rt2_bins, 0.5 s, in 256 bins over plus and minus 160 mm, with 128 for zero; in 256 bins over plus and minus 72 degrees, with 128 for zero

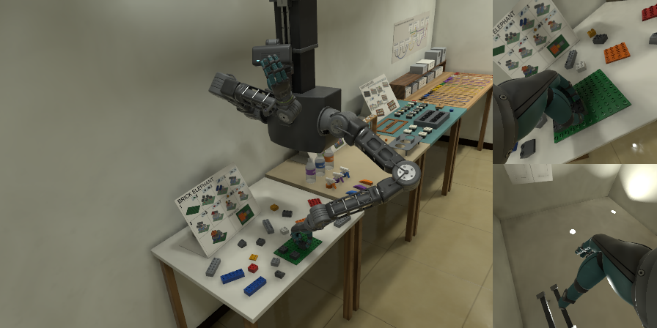R 396 159 1603, 11 -41 91, 63 73 25, 96, tips 15 -12 123, 21 106 124, 4 106 125, -13 107 122. L 299 205 803, -1 0 -100, 0 100 0, 26, tips 15 -25 124, 23 -67 125, 6 -67 125, -10 -42 56. Base. Camera 1350 999 1862, -62 -64 -44, -68 73 -11

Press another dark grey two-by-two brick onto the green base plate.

0 128 128 128 128 128 128 0 128 128 128 128 128 128 128 128 128 128 128 128 126 128 122 128 128 126 223 128 128 128 128 128 128 128 128 128 128 128 128 128 128 128
